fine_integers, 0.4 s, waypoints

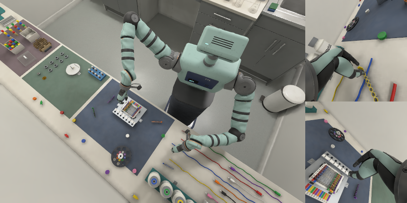R 398 -403 192, 0 0 -100, 96 -29 0, 8, tips 12 24 105, 13 53 105, 5 36 63. L 525 22 25, 0 0 -100, -74 67 1, 8, tips 13 -24 105, 13 -54 105, 6 -36 62. Base. Camera 631 -79 1012, -34 -17 -92, -40 91 -2
39804,-40288,19249,-25218,-18725,12,785,1216,2446,10490,1316,5341,10501,482,3640,6256,52497,2178,2515,12732,-28698,-87,804,1264,-2449,10465,1282,-5385,10527,554,-3642,6192,0,0,0

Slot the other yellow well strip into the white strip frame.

39801,-40288,19251,-25223,-18728,18,804,1223,2523,10495,1308,5314,10498,521,3644,6190,52421,2214,2402,12738,-28694,-78,690,1267,-2653,10466,1276,-5281,10525,551,-3647,6207,-6,-15,-2
